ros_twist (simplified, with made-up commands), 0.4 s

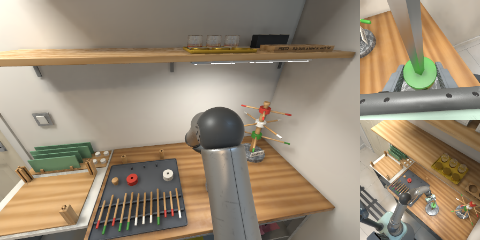R 488 -166 167, -24 -73 -64, -95 31 0, 58. Base. Head -9 30. Camera 22 136 724, 85 -13 -51, -15 -99 0

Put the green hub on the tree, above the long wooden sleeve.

twist: {linear: {x: 0.000, y: 0.000, z: -0.001}, angular: {x: 0.00, y: 0.00, z: 0.00}}
gripper: {position: 0.078}
cmd_vel: {linear: {x: 0.000, y: 0.000}, angular: {z: 0.000}}
head: {pan: 0.00, tilt: 0.00}
